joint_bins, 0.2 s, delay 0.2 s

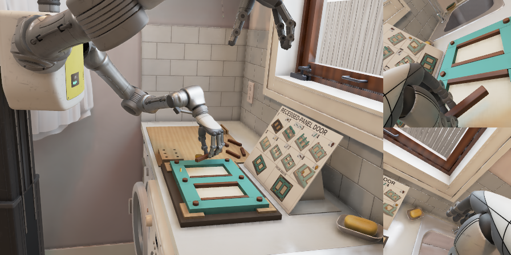R joints 79 74 -38 94 -104 96 -141, 626 -316 528, 0 0 -100, 99 -11 0, 104, tips 9 -10 133, 25 112 135, 7 113 135, -11 113 131. L joints 27 36 -41 117 38 -68 11, 581 105 93, 4 -3 -100, -67 74 -4, 9, tips 16 -37 134, 25 -62 135, 6 -62 135, -11 -60 131. Torso joints 915. Base. Camera 423 -1147 560, 7 96 -28, 100 -6 5

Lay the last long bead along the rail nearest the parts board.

128 128 128 128 128 128 128 255 128 128 128 128 128 128 128 128 128 128 128 128 129 125 124 124 129 131 122 0 128 128 128 128 128 128 128 128 128 128 128 128 128 128 128 128
